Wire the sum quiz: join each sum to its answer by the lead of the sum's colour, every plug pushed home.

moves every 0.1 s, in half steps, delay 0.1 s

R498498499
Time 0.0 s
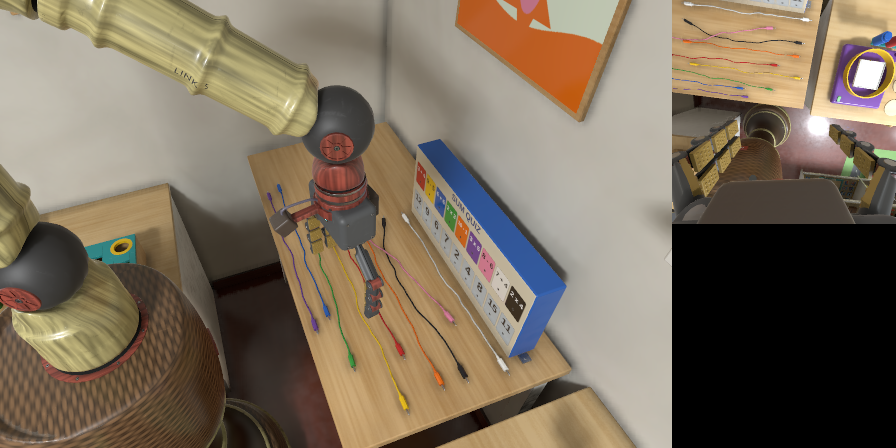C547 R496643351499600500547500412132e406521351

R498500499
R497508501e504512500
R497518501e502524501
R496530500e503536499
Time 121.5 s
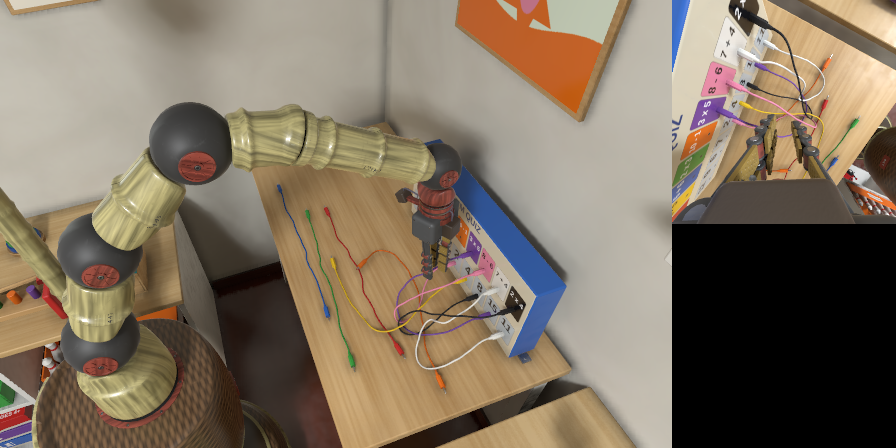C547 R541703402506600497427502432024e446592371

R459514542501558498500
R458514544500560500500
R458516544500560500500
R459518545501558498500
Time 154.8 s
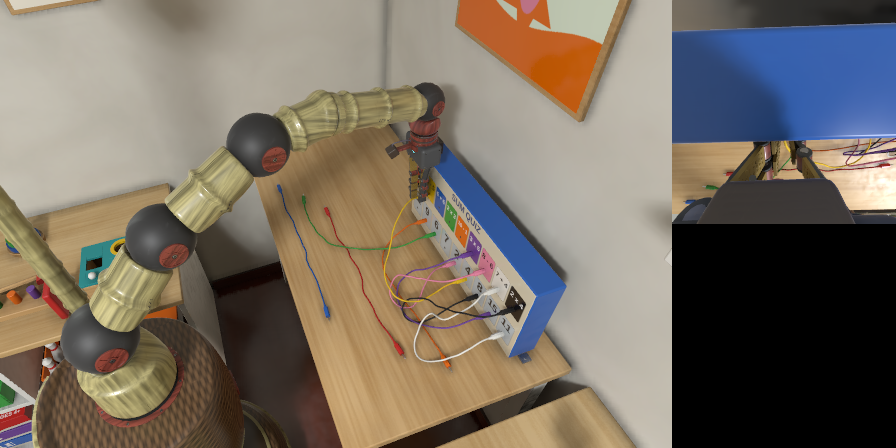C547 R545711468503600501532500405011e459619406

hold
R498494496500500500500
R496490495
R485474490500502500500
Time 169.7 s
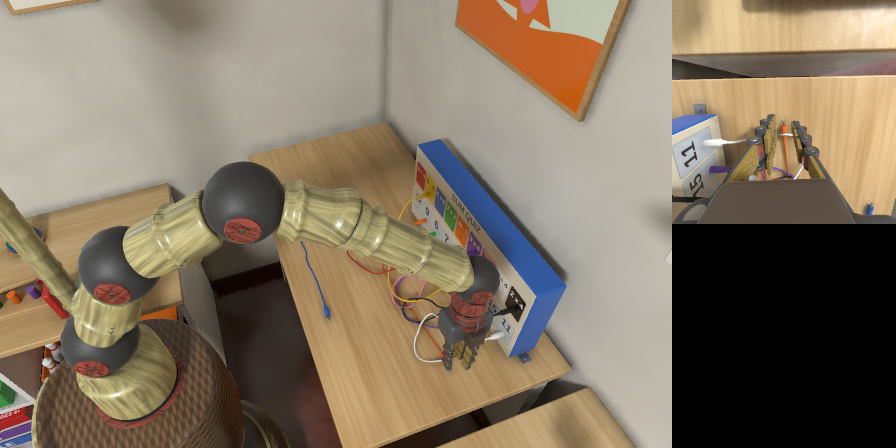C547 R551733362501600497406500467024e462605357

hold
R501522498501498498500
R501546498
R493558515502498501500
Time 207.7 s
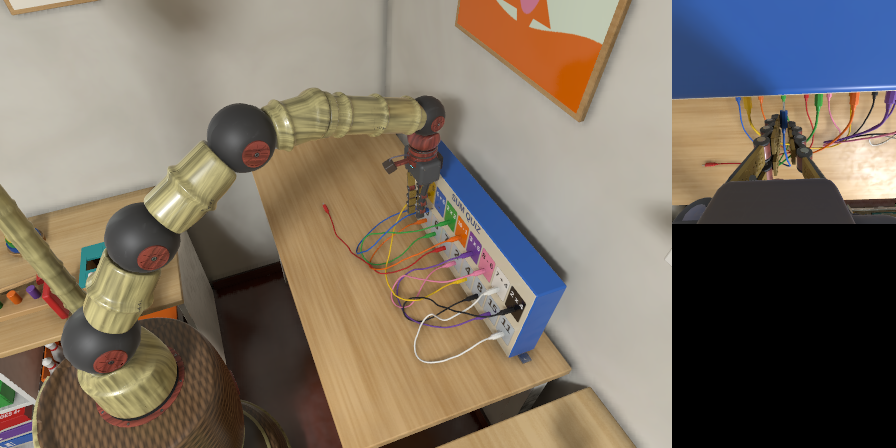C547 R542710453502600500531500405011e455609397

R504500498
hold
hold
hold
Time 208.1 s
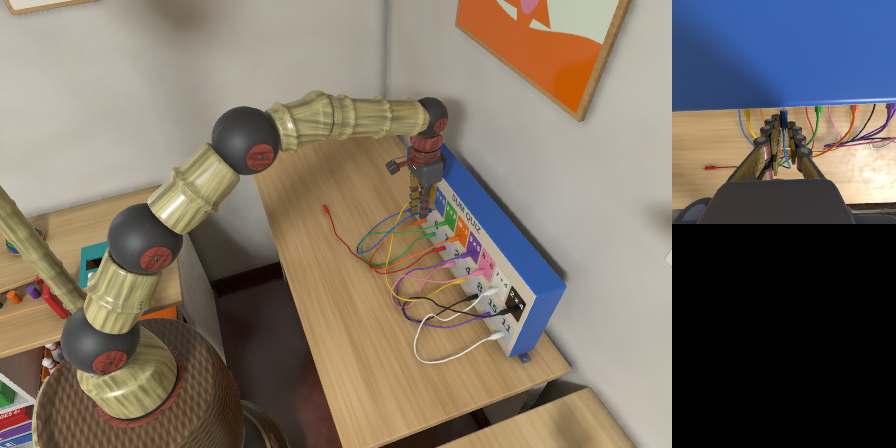C547 R543711453502600501531500405011e456610397

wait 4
R502494497500496500500
R506494499500494500500
R507496500500494500500
R509498501
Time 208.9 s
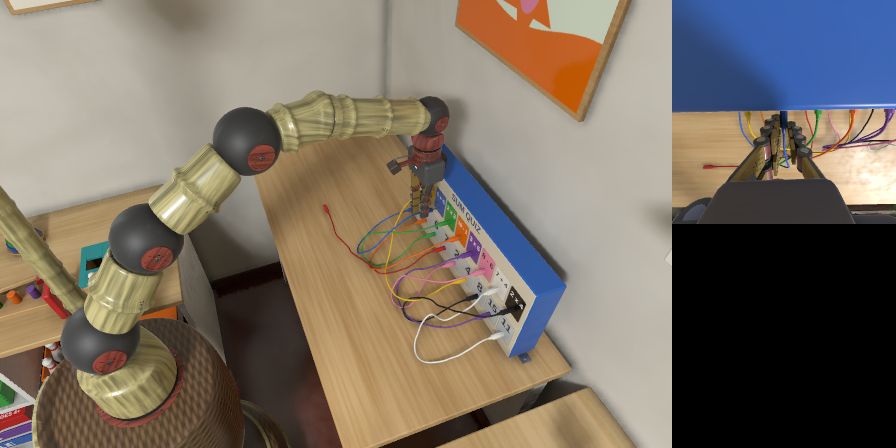C547 R544710453502600500534500406011e457611397

R509496501500498500500
R507496500
R509494501
R512496500
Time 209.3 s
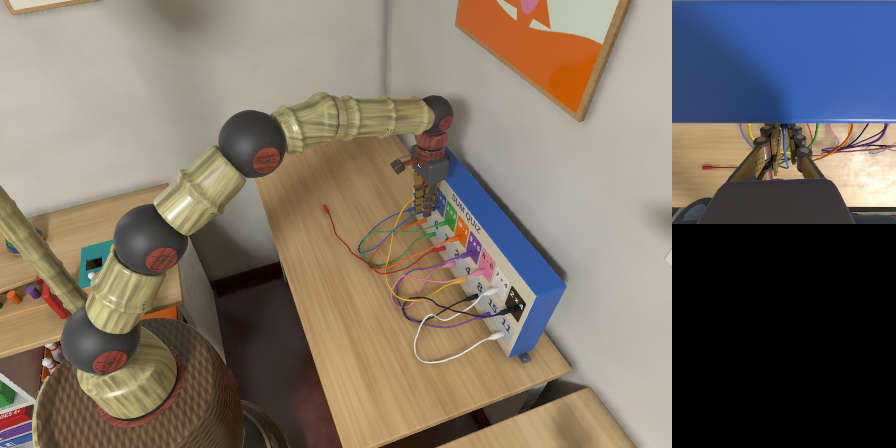C547 R546710454502600500535500406011e458613398

hold
hold
hold
R504494498501500498500
R507494500
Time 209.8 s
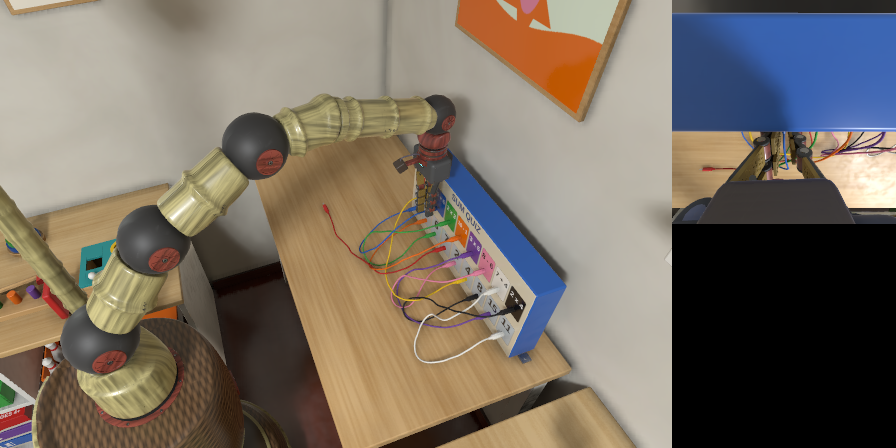C547 R547710455502600500535500406011e460614399

R509494501502500497500
R511492502
R512492503
R515492502503500495500
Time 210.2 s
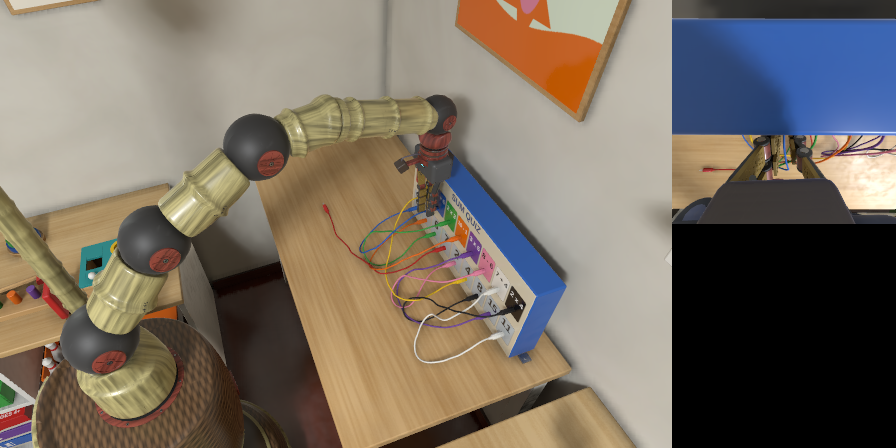C547 R548710455502600501536500407011e460615399

R515492502
R513490501
R511490502
hold
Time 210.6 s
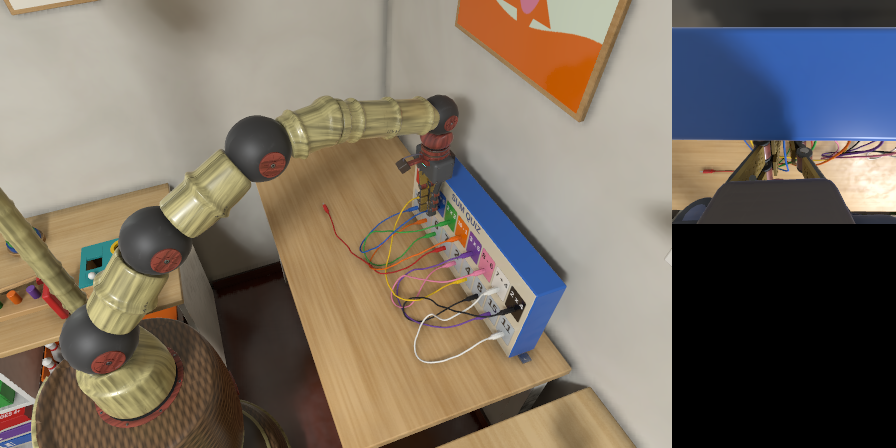C547 R549710455502600501536500407011e461616399

hold
R504494498501500498500
R498496496500500500513
R496496495
R496496495500500500500
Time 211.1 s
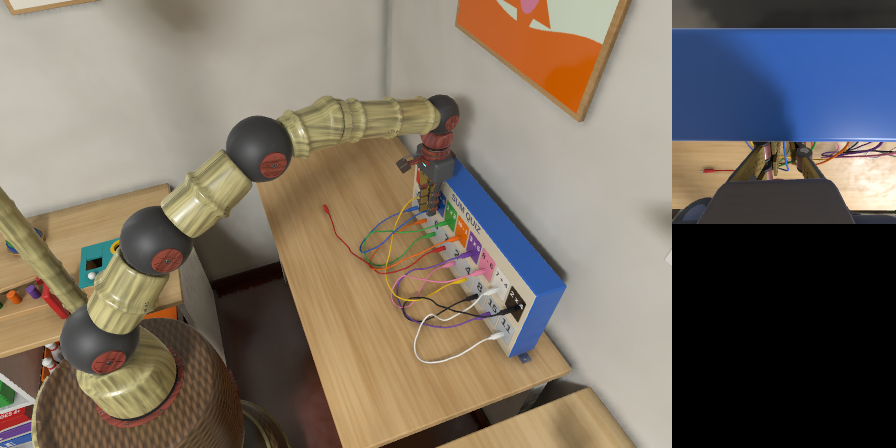C547 R549710455501600501535500406011e461616399

hold
hold
hold
hold
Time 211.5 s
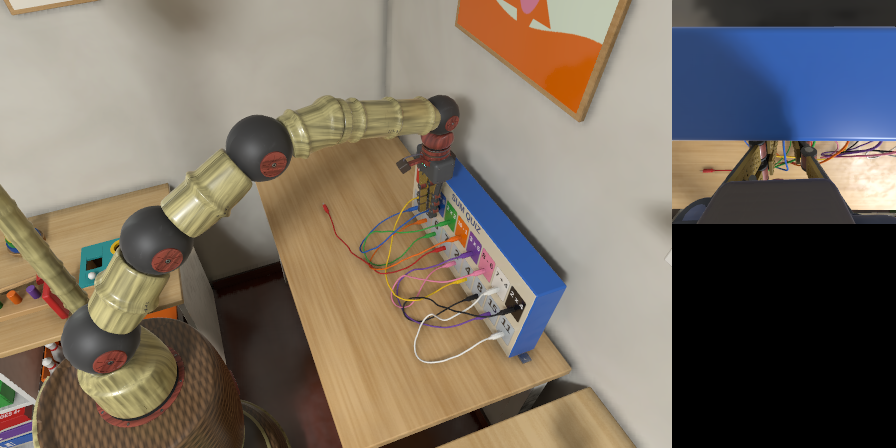C547 R549710455502600501535500406023e461615399

hold
R497494498
R483476494500498500500
R464456494500492500500
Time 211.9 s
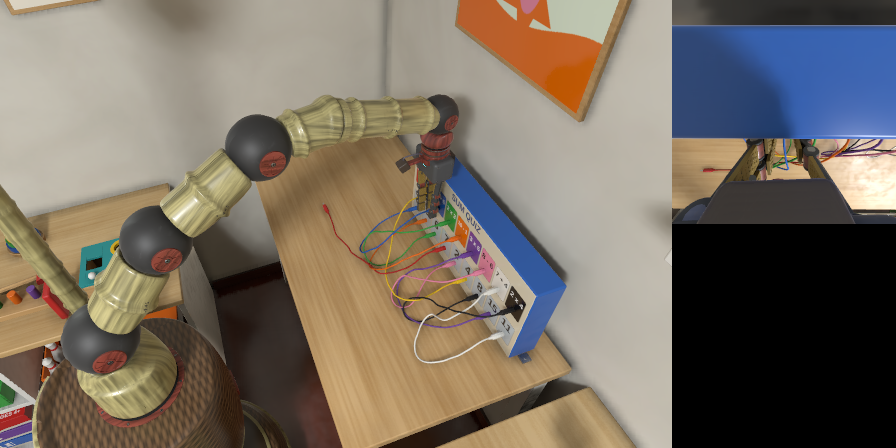C547 R548710455501600501536500407024e461615399

R435446508500476500500
R413452528500460500500
R409474542500448500500
R416496546500444500500
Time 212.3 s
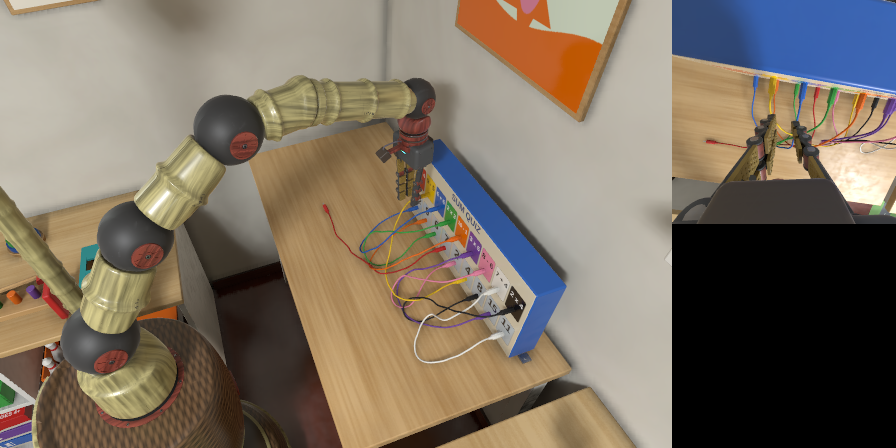C547 R534700458502600501555500416024e451605397

R423514546499444502500
R428518546500444500500
R432520544500442500500
R434522543502442501500
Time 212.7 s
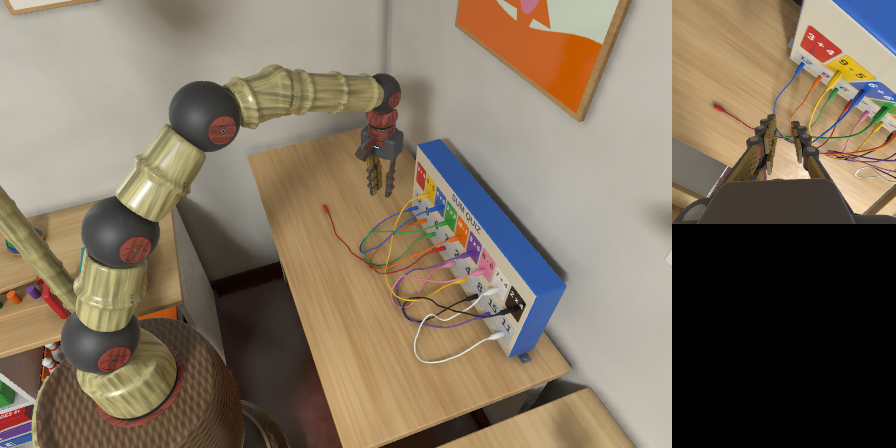C547 R518704469502600502584499446024e442600401

R436528545502444501500
R435532546502444501500
R434538548500444500500
R434542548500444500500
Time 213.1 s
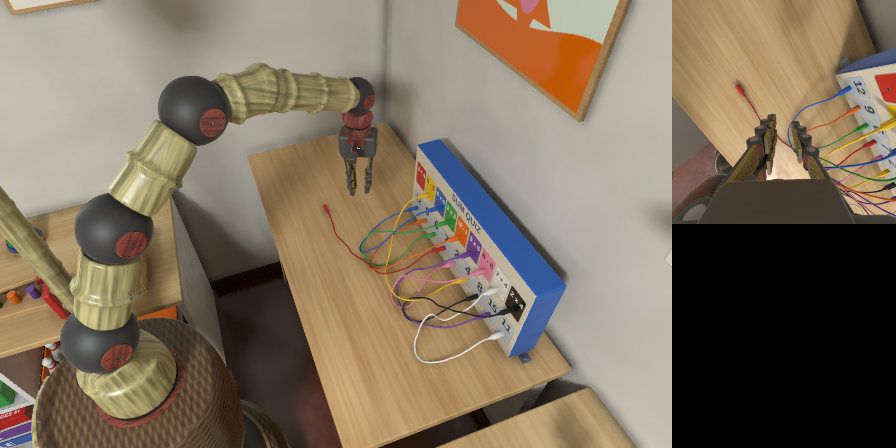C547 R504711479500600502599500486024e437600405

R429550552502444501500
R428554554502446501500
R432556551502456501500
R440552545502470501500
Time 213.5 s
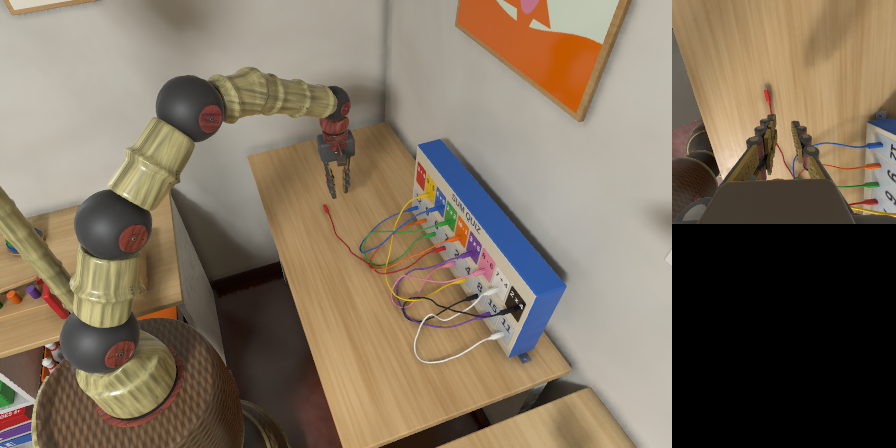C547 R489722491499600502596500526024e433604413

R455544533503484499500
R469532523
R481522511
R490514505
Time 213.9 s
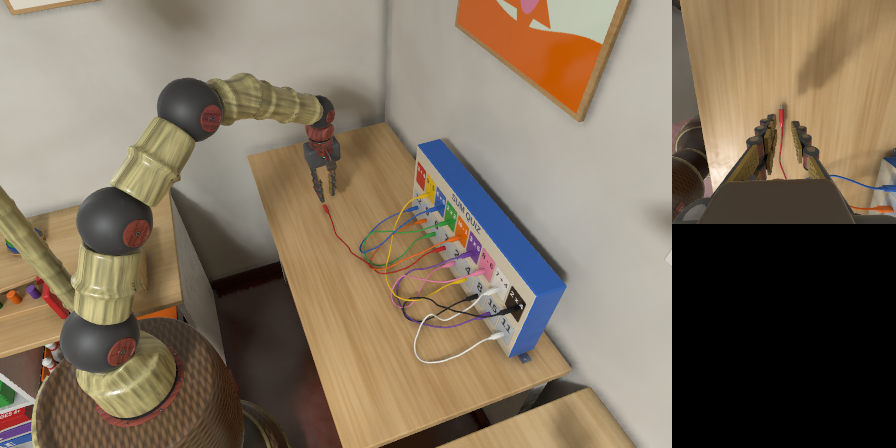C547 R480732498499600502593500536024e430608419

R494506501
R498500499500500500500
hold
hold
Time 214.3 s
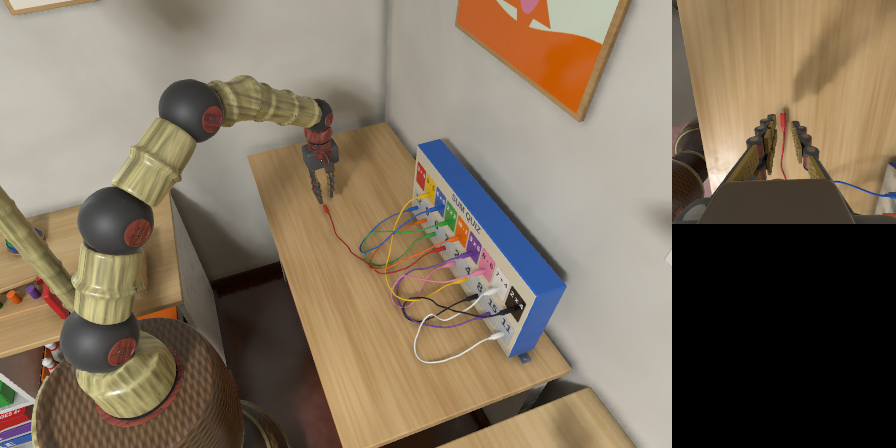C547 R479734498499600502593500536024e430610420

hold
R502516482500502500500
R507538471
R504552474
R503548488
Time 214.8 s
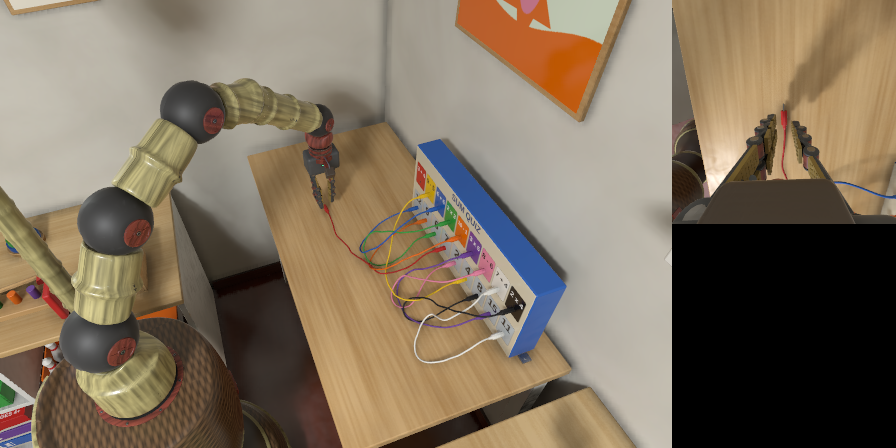C547 R480738496499600502594500535024e431611420

R499532494
R499512497500500500476
R498502499
hold
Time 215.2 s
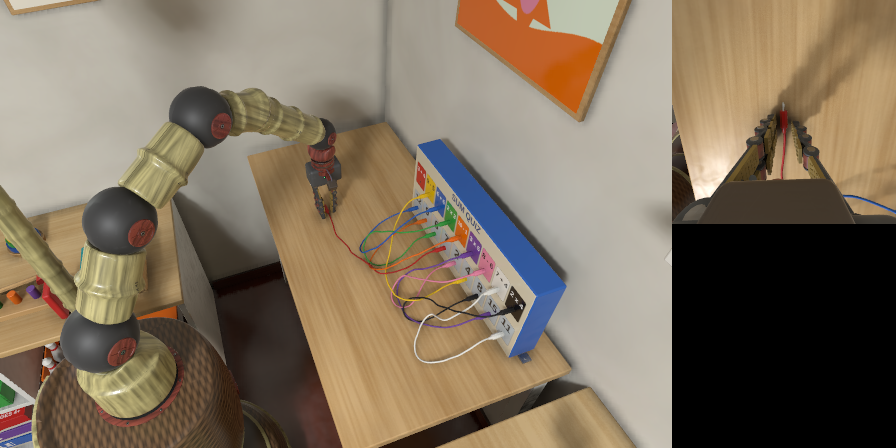C547 R480746494499600502594500535024e433614422

R499500497
R501500498
Re508498510
hold
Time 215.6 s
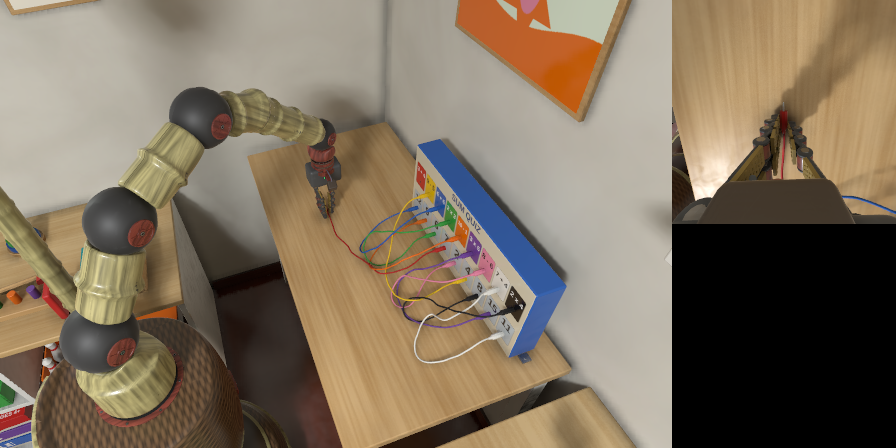C547 R480746494499600502594500535011e433614422

hold
hold
R499472490500506500500
R502444482500514500500
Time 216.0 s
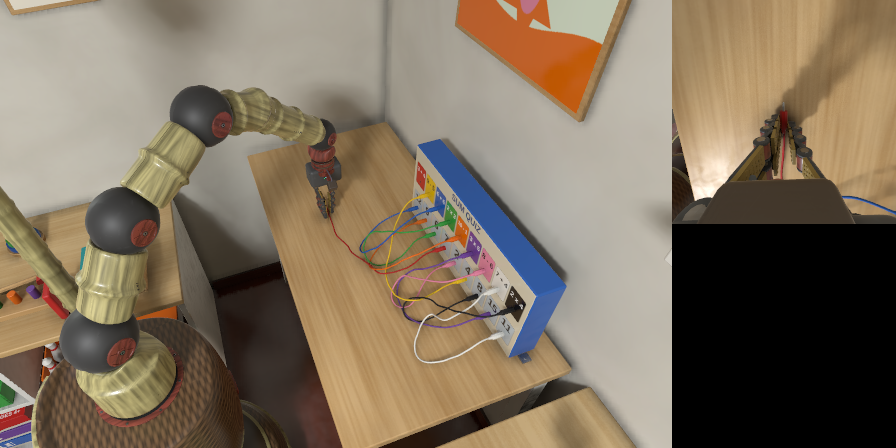C547 R480746494499600502594500535011e433614422

R512420474501532498500
R520416468500550500500
R530424467499558502500
R538434470499558502500
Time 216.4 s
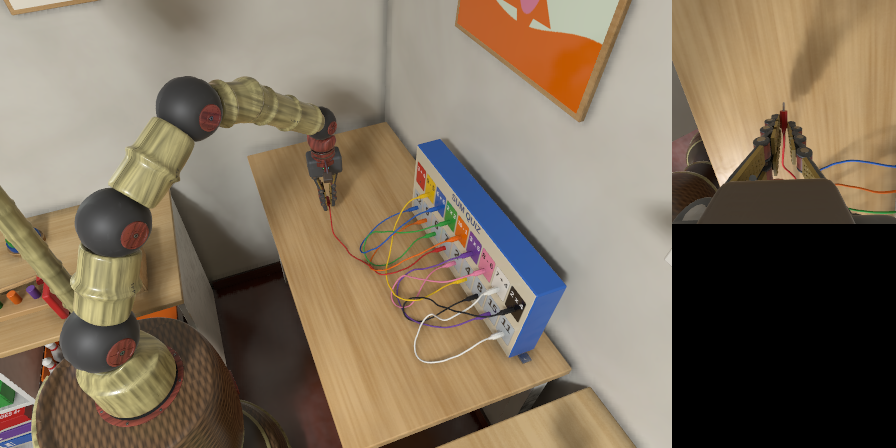C547 R483733490500600503599499513011e431605415

R542442472500558500500
R543444473500558500500
R543450473500558500500
R547454475500558500500
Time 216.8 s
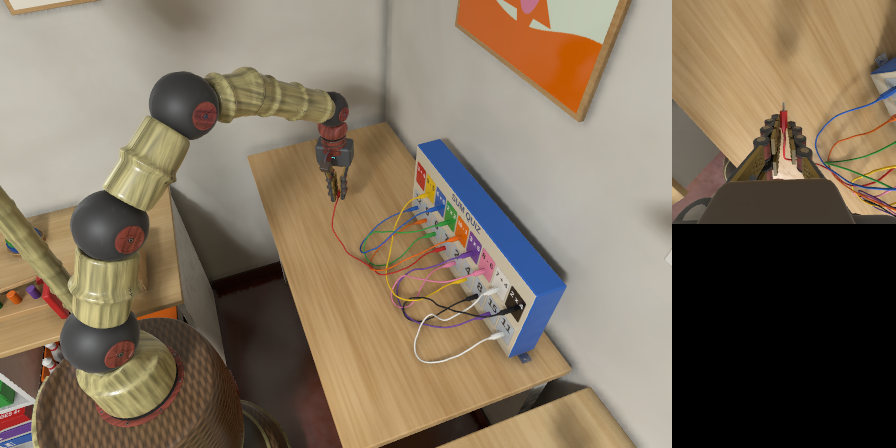C547 R491720484501600503595500470011e432600409

R550454477500558500500
R553454480500558500500
R558456480500558500500
R566456483500560500500
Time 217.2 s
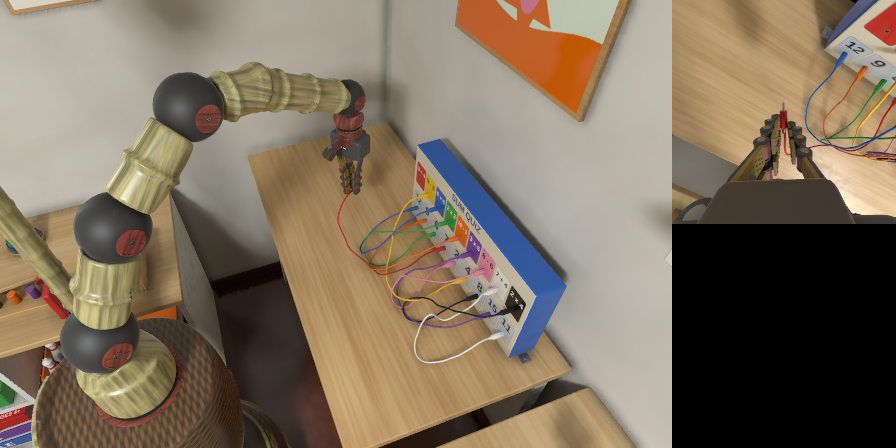C547 R502711480501600502574500433011e435600406

R576458485500560500500
R586462488500554500500
R588486497500536500500
R583514503501518498500
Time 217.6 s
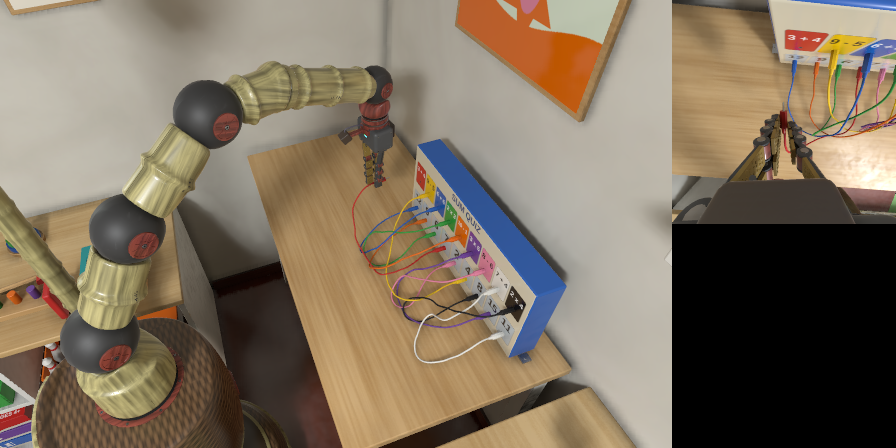C547 R519703477502600501539500408011e443604406

R562536507501506498500
R539536506
R523522505
R515508502
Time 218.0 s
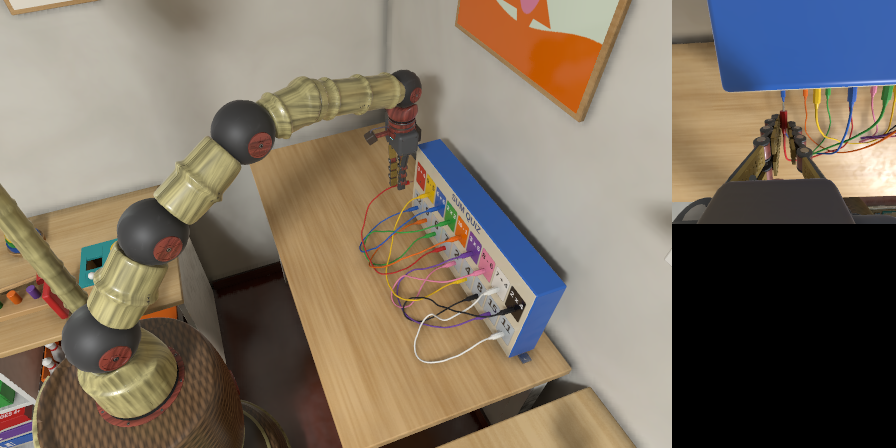C547 R533709479501600501531500405011e453616410

R509502501
hold
hold
R499496497
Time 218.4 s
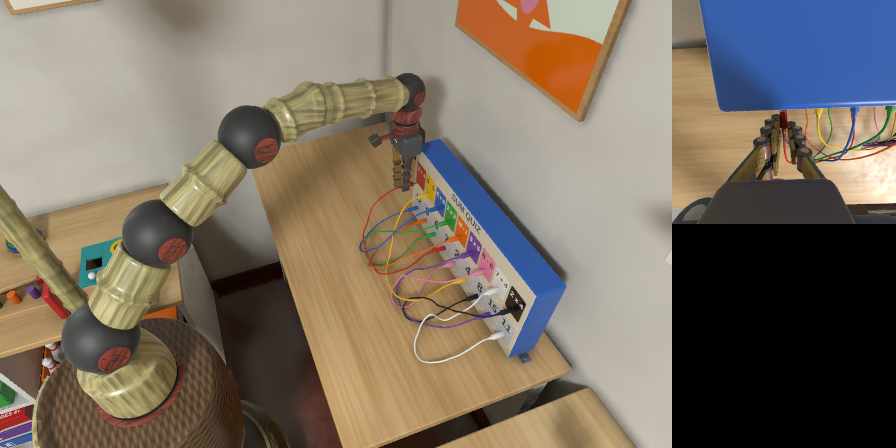C547 R535710479502600501531500405011e455618411

hold
hold
R504498500500498500500
R511498502501496498500
R512498500
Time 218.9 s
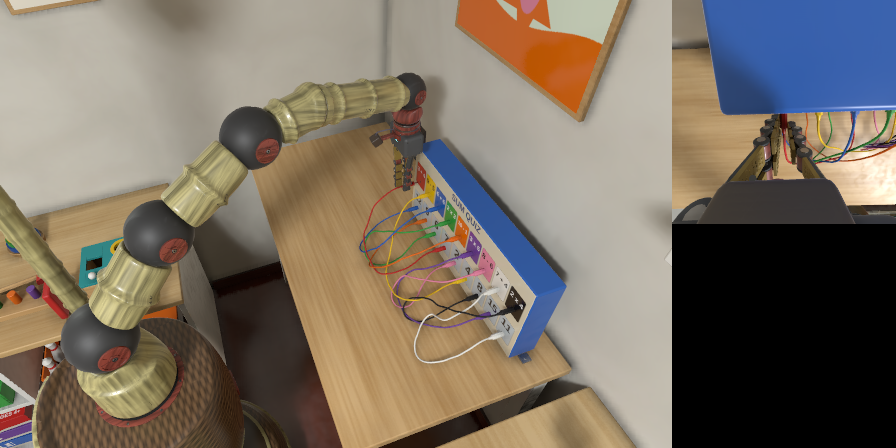C547 R536710480502600501532500405011e455619411

R510494499
R509494501
R510496499
R507496500499500497500
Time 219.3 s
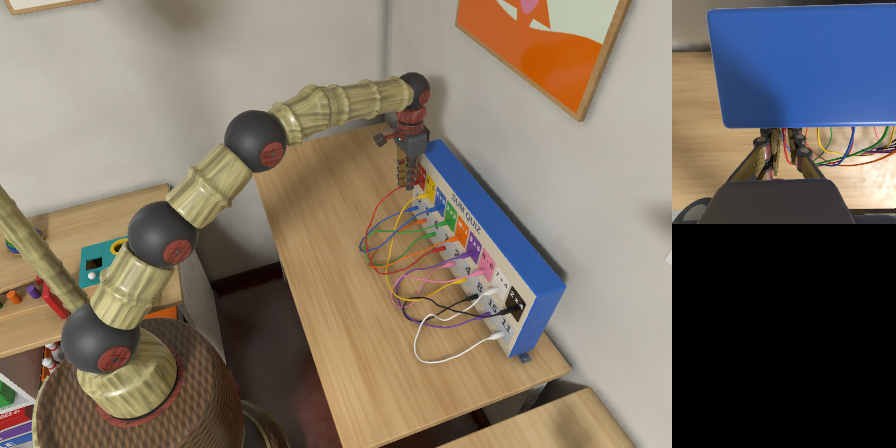C547 R538711481502600501533500406011e457621412

hold
hold
hold
R504494498
R508494498
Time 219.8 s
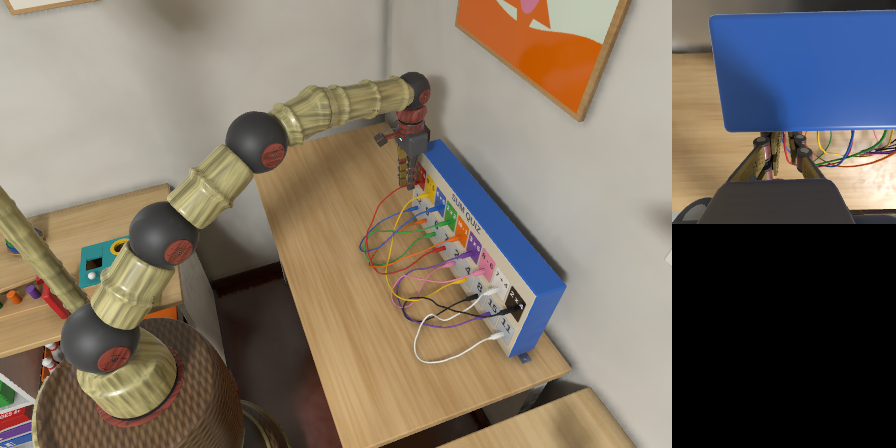C547 R539711481503600501533500406011e457622412

R510494499502500497500
R513492499
R514492500
R516492501
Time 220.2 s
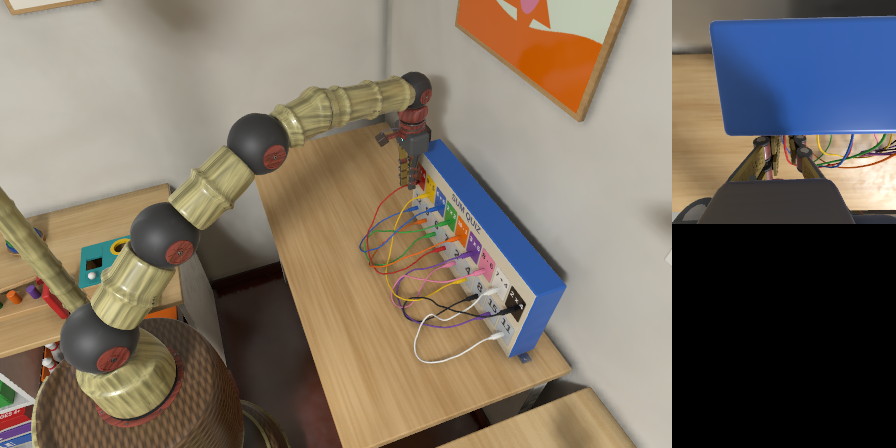C547 R540711481503600501534500406011e458623413

R516492501503500495500
R514492500
hold
hold
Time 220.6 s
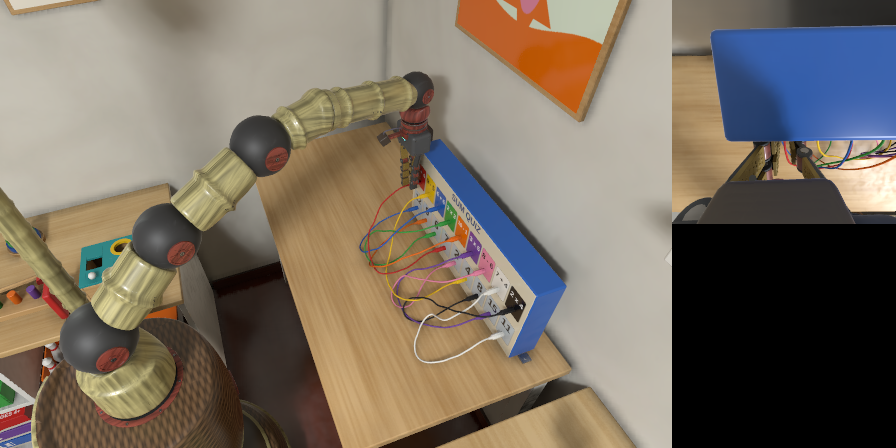C547 R541711481503600501534500406011e459625413

R504494498499500497500
R498496496500500500513
R496496495
hold
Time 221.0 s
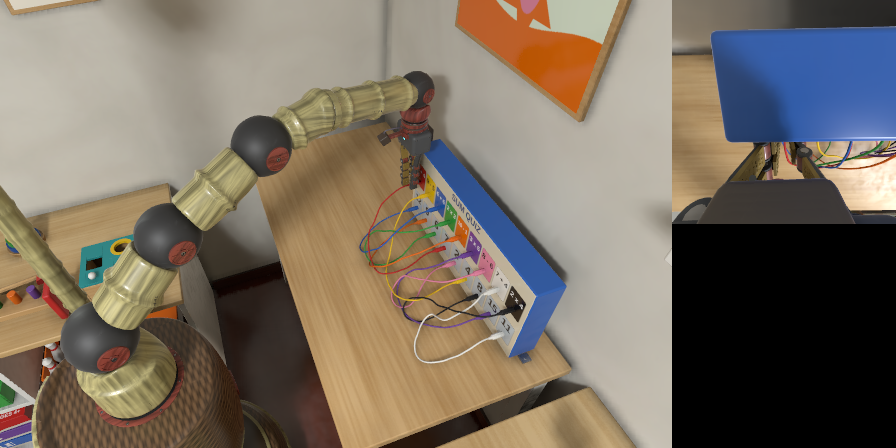C547 R541711481502600501534500406011e459625413

hold
hold
hold
hold
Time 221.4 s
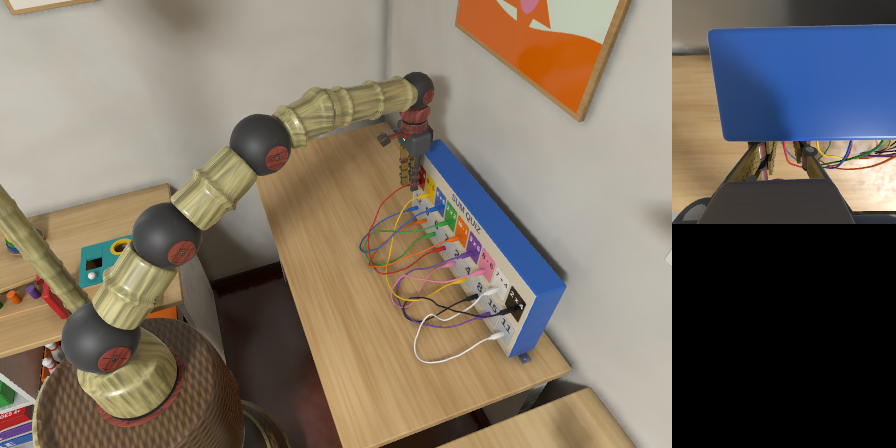C547 R541711481503600501534500406024e458624413

hold
R495494497
R481474493
R462450485
R435424475500502500500
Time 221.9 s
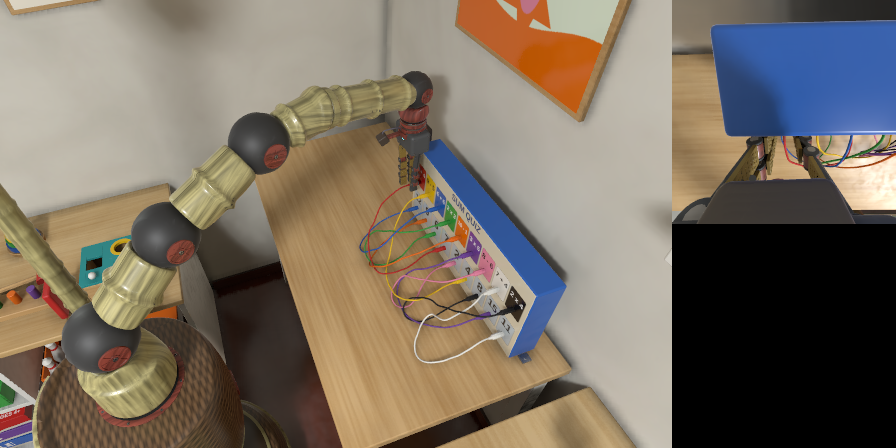C547 R539709481503600501534500406024e457621412

R415412469499502502540
R406410469498502503540
R404418467498502503540
R407426467500502504540
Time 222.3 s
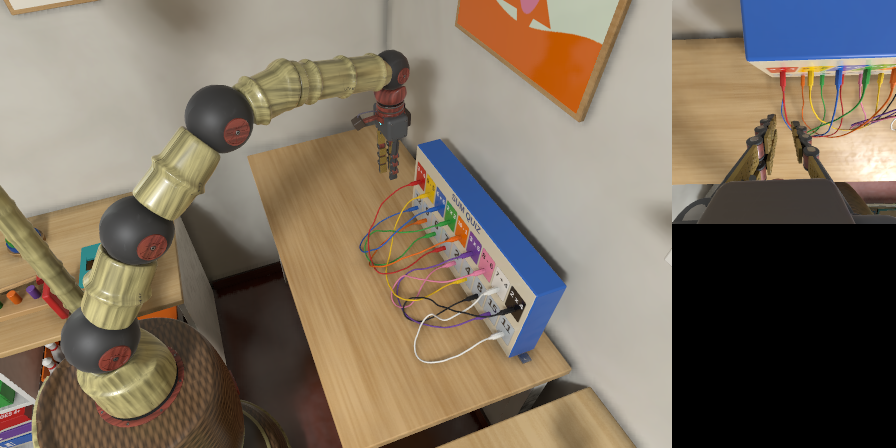C547 R523692475502600501533500405024e444603405

R413432468498502506540
R431442475498502503540
R448456481498502503540
R465470487498500503540
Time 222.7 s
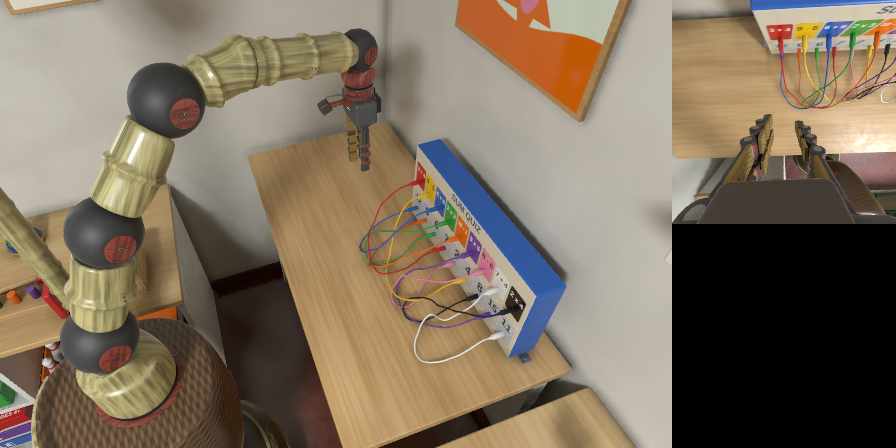C547 R505678469501600501531500405040e430589396

R479480492499500502540
R489488495500500500540
R493492496502500501540
R498496496501500503540
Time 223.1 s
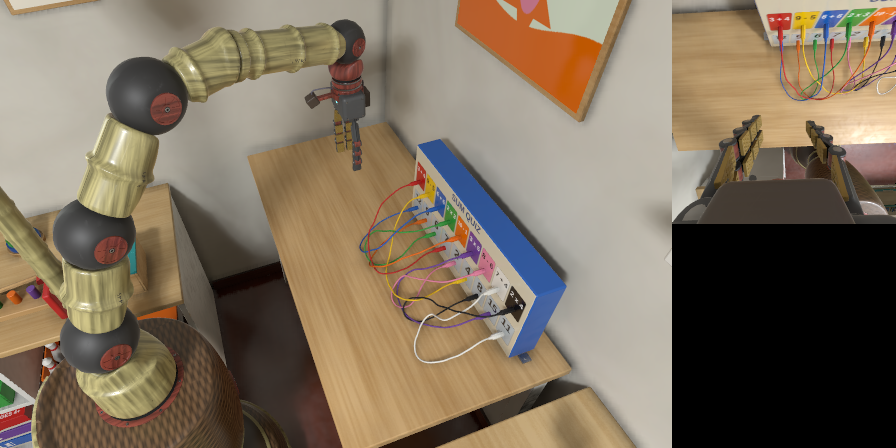C547 R500674468501600500531500405075e426586393

R499496497499500502540
R499498497500500500539
hold
hold
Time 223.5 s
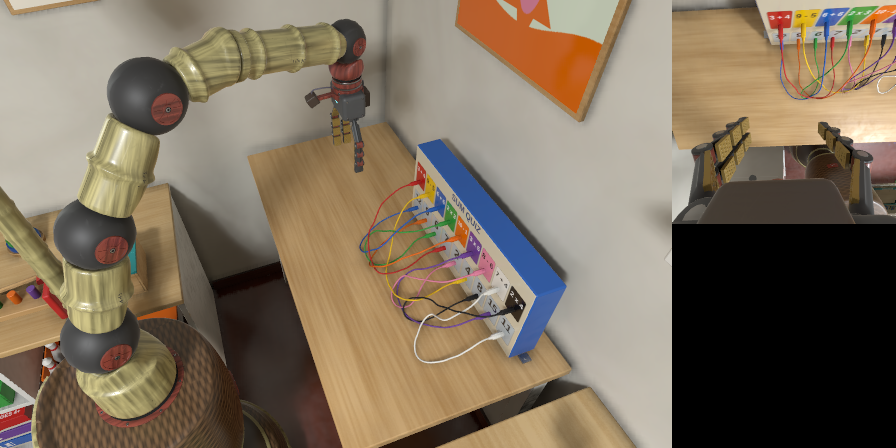C547 R500674468500600500531500405110e426586393

hold
hold
hold
R499496497
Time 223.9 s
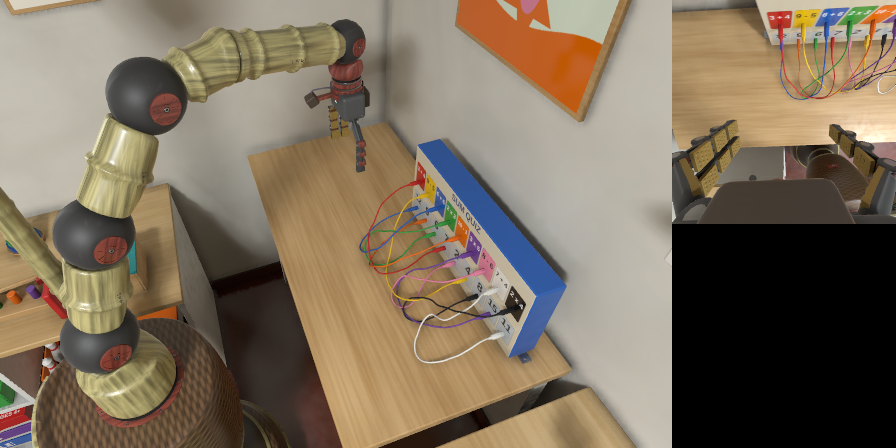C547 R500674468500600500531500405132e426586393

hold
hold
hold
hold
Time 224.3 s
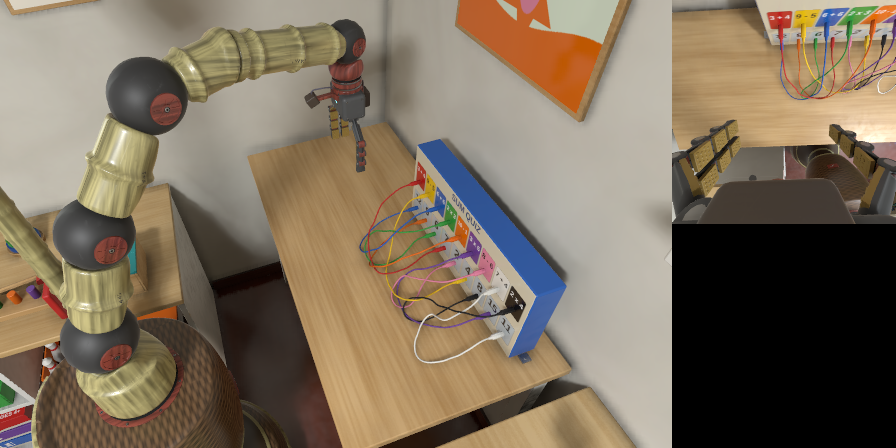C547 R500674468500600500531500405132e426586393

hold
hold
hold
hold
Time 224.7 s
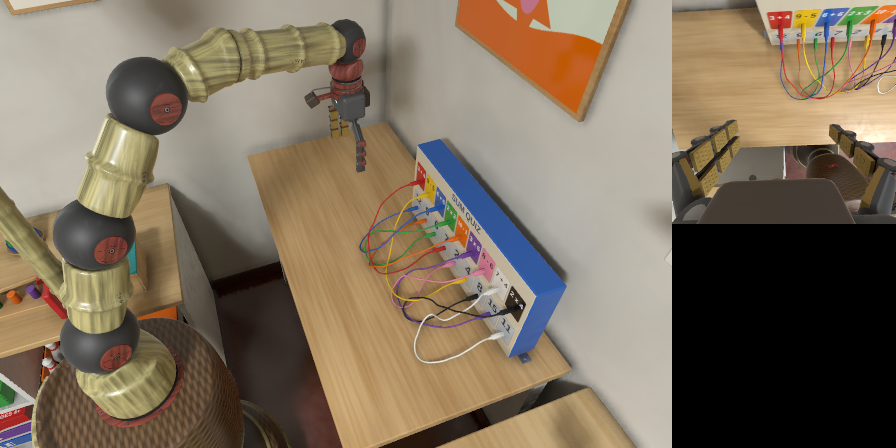C547 R500674468500600500531500405132e426586393

done
